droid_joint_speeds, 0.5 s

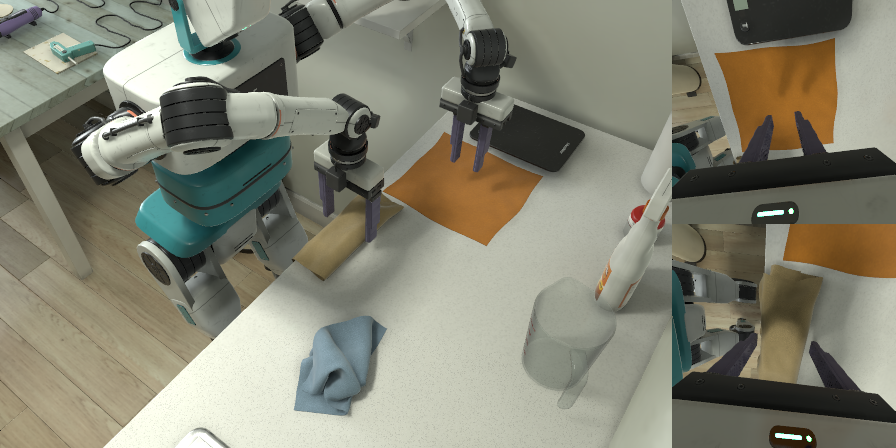R joints 127 -1 -117 103 -55 60 -4, 343 43 945, 0 0 -100, 100 -2 0, 97. L joints 126 53 -122 103 -70 84 -45, 451 293 992, 0 0 -100, 100 4 0, 41. Torso joints 340. Base. Camera 864 -595 1837, -44 51 -74, 77 64 -3

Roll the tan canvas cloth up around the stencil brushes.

[-0.03, -0.02, -0.03, 0.01, -0.03, -0.04, 0.02, 0.24, 0.00, 0.00, 0.00, 0.00, 0.00, 0.00, 0.00, 0.68, 0.000, 0.000, 0.000, 0.000]
